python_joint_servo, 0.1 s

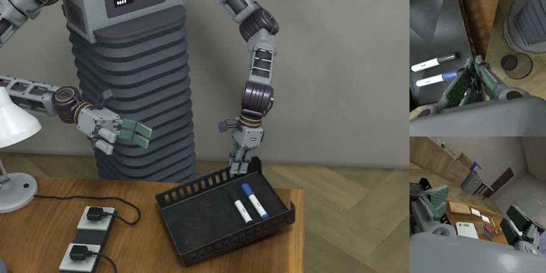R joints -21 56 -4 127 -29 -18 -127, 575 -298 325, 96 25 -9, 27 -87 42, 112. L joints 41 21 -57 80 56 -79 118, 573 26 80, -1 -28 -96, -96 27 -7, 3. Torso joints 445. Camera 1476 -696 1028, -67 45 -58, 58 81 -4
right.servo_j([-0.370, 0.985, -0.068, 2.223, -0.501, -0.315, -2.219])
right.gripper.move(0.112)
left.servo_j([0.712, 0.368, -0.993, 1.397, 0.978, -1.383, 2.056])
left.gripper.move(0.003)
torso.move(0.445)

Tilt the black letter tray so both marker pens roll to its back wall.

left.servo_j([0.753, 0.347, -1.026, 1.436, 0.920, -1.463, 2.131])
left.gripper.move(0.000)
